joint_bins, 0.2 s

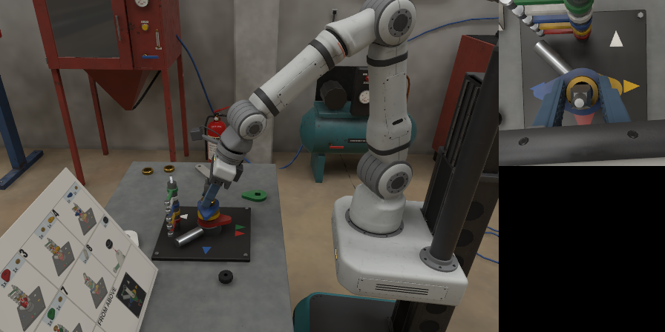R joints -26 6 122 -14 29 27, 510 187 931, 42 7 -91, 17 -98 0, 35. Torso joints 366. Camera 314 931 1434, 11 -87 -48, -99 -13 1

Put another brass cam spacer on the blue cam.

128 128 128 128 128 128 106 128
